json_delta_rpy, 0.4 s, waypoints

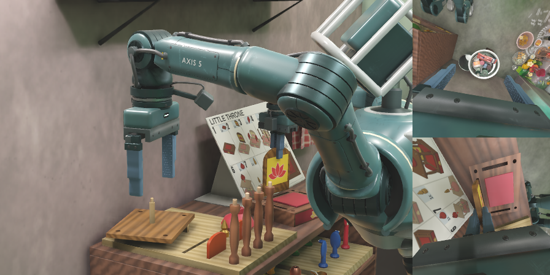R 410 -565 949, 0 1 -100, -92 38 0, 8. L 357 381 1113, 0 0 -100, 0 100 0, 110. Base. Camera -118 1357 1403, 36 -91 -20, -93 -37 0

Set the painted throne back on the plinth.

{"right": {"position": {"x": -1.2, "y": -0.5, "z": -10.3}, "rotation": {"roll": 0.5, "pitch": 0.2, "yaw": 0.0}, "grip": 0.00}, "left": {"position": {"x": 0.0, "y": 0.1, "z": 0.0}}, "base": {"forward": -0.1, "left": -0.2, "turn_left": 0.0}}
